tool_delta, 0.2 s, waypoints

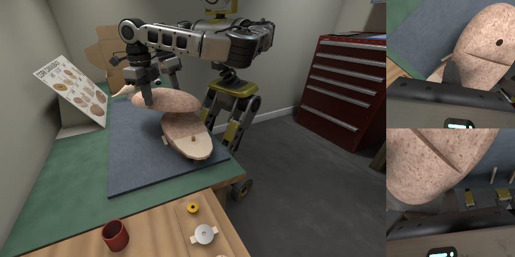R -79 246 676, 22 97 -14, -43 22 87, 0. L -163 234 549, 0 100 0, 43 0 90, 0. Base. Camera 1197, -3 54 84, 100 6 0

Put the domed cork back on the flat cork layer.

R494445510507513535500 L482507503495498534500 B499500500
